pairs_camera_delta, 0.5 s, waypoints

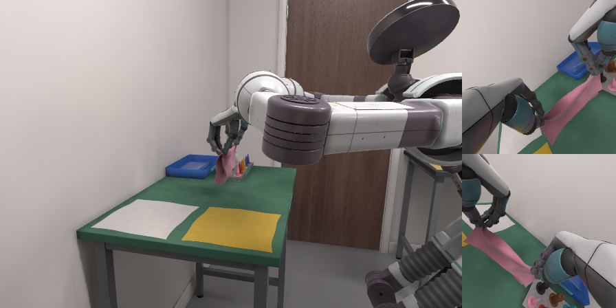R 24 -57 1286, -5 97 22, -100 -6 5, 0, tips 20 56 153, 35 59 154, 4 62 155. L -27 -15 1095, -6 97 22, 91 14 -39, 0, tips 23 -53 152, 30 -72 153, 6 -67 153. Base. Camera 413, 0 -98 -21

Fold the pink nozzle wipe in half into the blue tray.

R: position x=-74 y=-13 z=+26 rotation rx=+0.3 ry=-0.2 rz=+2.0 grip=+1 thumb thumb_x=+4 thumb_y=+22 thumb_z=-9 index index_x=-6 index_y=-14 index_z=-6 middle middle_x=+2 middle_y=-8 middle_z=-5 | L: position x=-73 y=-14 z=+26 rotation rx=+0.6 ry=-0.4 rz=+1.8 thumb thumb_x=+1 thumb_y=-20 thumb_z=-9 index index_x=-1 index_y=+12 index_z=-4 middle middle_x=+0 middle_y=+4 middle_z=-2 | base forward=+0 left=+0 turn_left=+0.0
